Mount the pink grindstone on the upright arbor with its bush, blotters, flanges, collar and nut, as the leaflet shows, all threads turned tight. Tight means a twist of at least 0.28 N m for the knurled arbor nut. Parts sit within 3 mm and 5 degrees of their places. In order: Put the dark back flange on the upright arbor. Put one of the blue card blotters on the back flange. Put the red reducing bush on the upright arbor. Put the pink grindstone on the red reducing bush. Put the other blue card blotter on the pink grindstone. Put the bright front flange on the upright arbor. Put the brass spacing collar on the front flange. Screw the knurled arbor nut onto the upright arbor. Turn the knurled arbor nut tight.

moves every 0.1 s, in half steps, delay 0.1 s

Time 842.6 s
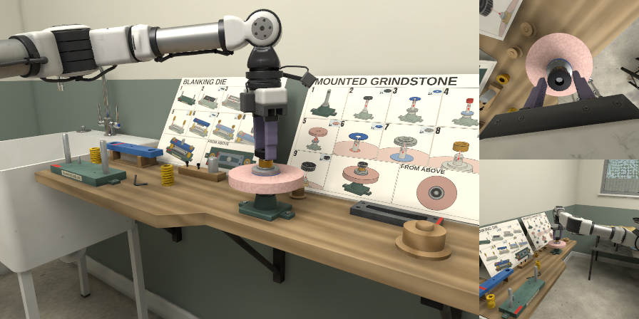C513 R516539423500600500537500407051e426485428

R500498500498380501500
R500500500500380500500
R500500500499380498500
R500500500497380499500
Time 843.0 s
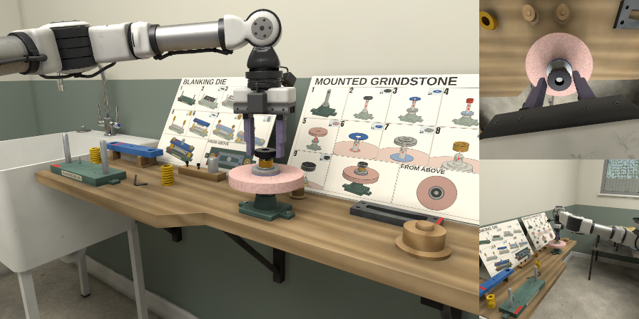C513 R516539423500600500594500465051e425484428

R500500500498380501500
R500500500498378501500
R502500499500380500500
R500500500499380498500
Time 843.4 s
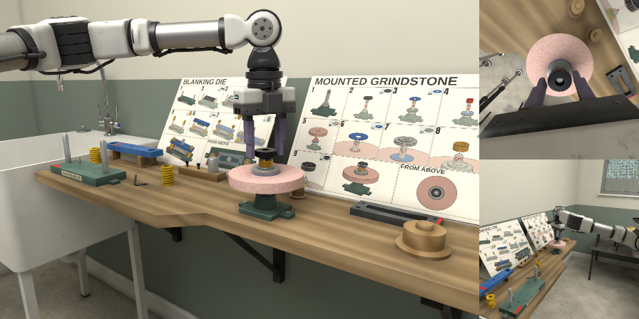C513 R516539423500600500589500546051e425482428

R500500500497380499500
R498500501497380499500
R500500500498380501500
R500500500500380500500
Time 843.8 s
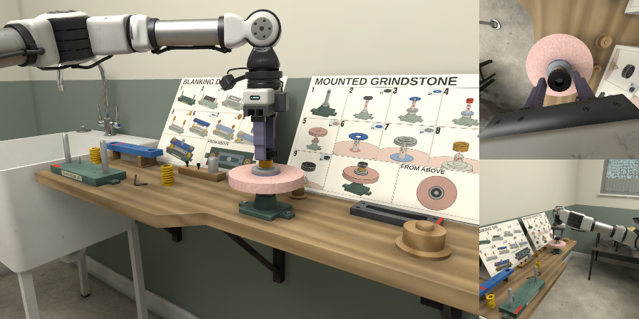C513 R516539423500600500526500597051e425479427

R502500499500380500500
R500498500500380500500
R500500500497380499500
R500500500497380499500e499492498
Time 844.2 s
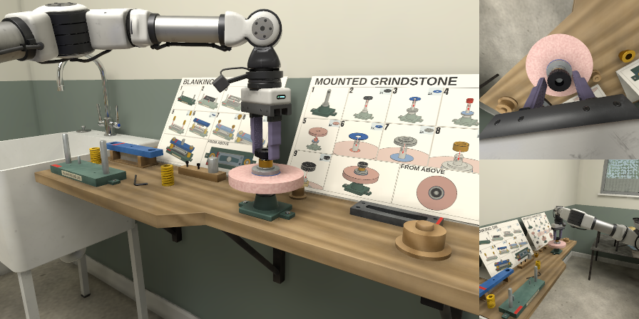C513 R516539423500600501446499584051e425476426

R500500500498380501500
R500500500498380501500
R502500499500380500500
R500500500500380500500
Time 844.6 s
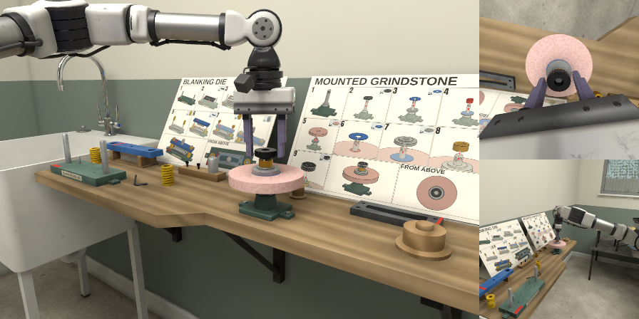C513 R516539423500600500401500516051e425474426

R499500498498380501500
R500500500497380499500
R502500499499380498500
R502498499500388500500
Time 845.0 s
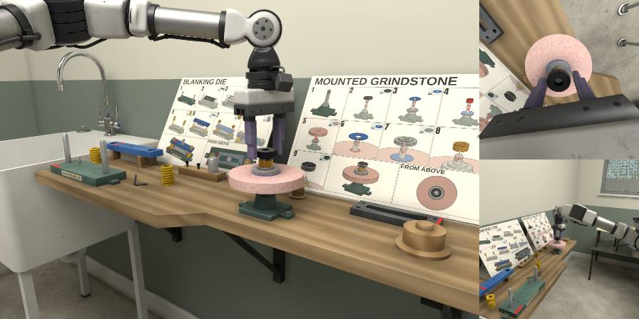C513 R516539423500600500422500438051e426470424

R499500498498426501500
hold
R498500501500494500500
R500500500500500500480
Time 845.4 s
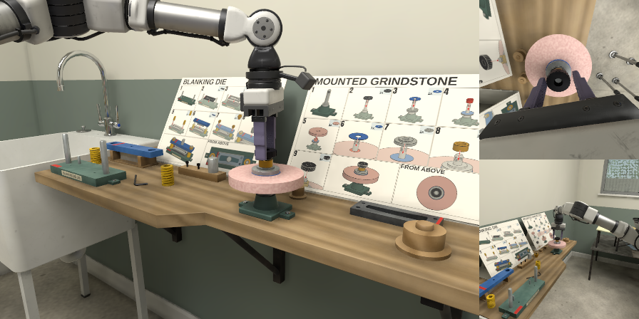C513 R516539423500600500464500407051e426467423

hold
hold
hold
hold
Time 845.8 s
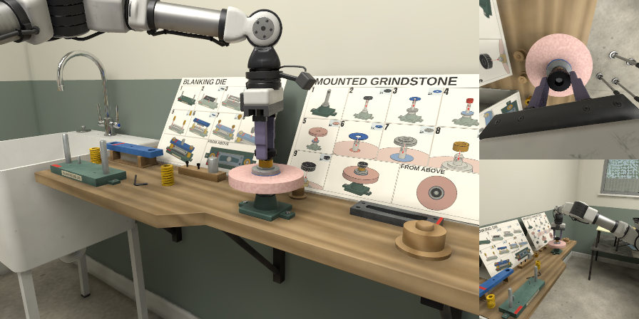C513 R516539423500600500465500406041e426467423

hold
R499500498500546500500
R499500498500592500500
R499500498502620499500
R499500498502622499500
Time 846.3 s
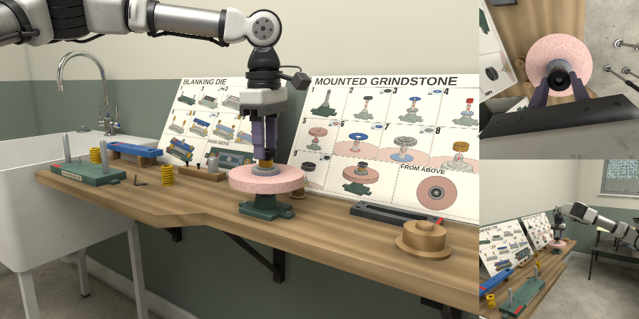C513 R516539423500600500448500415040e426469424

R499500498502622499500
R499500498502622499500
R499500498502622499500
R499500498502622499500
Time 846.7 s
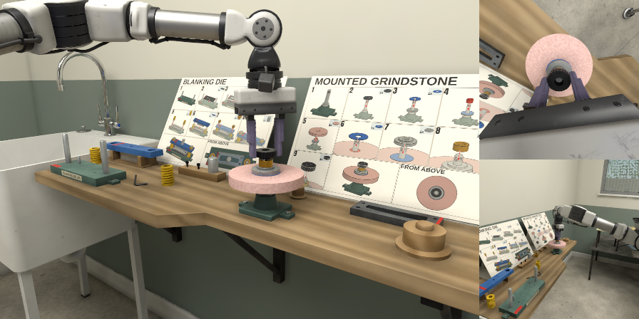C513 R516539423500600499400500491040e426473425

R499500498502622499500
R499500498502622499500
R499500498502622499500
R497500499502622499500
